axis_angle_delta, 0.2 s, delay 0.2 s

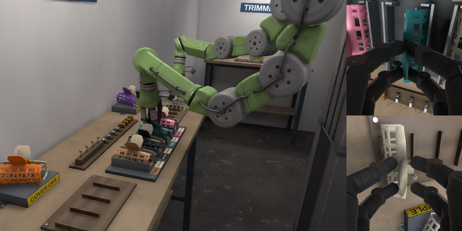R 545 -443 935, 0 34 -94, -1 94 34, 14, tips 18 -15 147, 18 15 147, -18 15 147, -18 -15 146. L 515 -26 943, 1 -34 -94, -2 94 -34, 0, tips 19 7 146, 18 -6 146, -18 -6 146, -18 7 146. Base. Camera 190 898 1333, 24 -90 -35, -96 -27 4

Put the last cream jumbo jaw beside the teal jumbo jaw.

right position: 0.0 0.0 0.1; gripper: 1.5; thumb: 0.0 0.0 0.0; index: 0.0 0.0 0.0; middle: 0.0 0.0 0.0; ring: 0.0 -0.1 0.0
left position: 0.0 0.2 -0.5; rotation: 0.86 -0.30 0.41 0.1; thumb: 0.0 -1.5 -0.8; index: 0.0 2.3 -1.3; middle: 0.0 2.4 -1.4; ring: 0.0 -2.3 -1.3
base: 0.0 0.0 0.0
